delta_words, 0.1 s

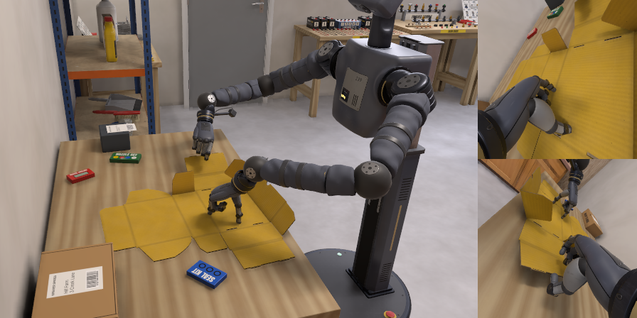R -98 730 1457, -12 98 -17, 12 -15 -98, 28, tips 16 17 107, 16 77 108, 7 43 75, -10 40 66, -22 39 59. L -17 763 1140, 1 100 -1, 90 -1 -44, 57, tips 15 1 124, 14 -97 125, 6 -44 70, -10 -41 62, -21 -40 56. Base. Camera 778, 2 45 90, 100 -4 0

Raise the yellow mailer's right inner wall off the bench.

R up 12 near 7 tipaway 0 close 2t501502499i500500500m500500500r500500500l500500500 L right 5 down 18 near 3 tipright 2 close 15t500493501i501509502m500500497r500500497l501500499 B500500500
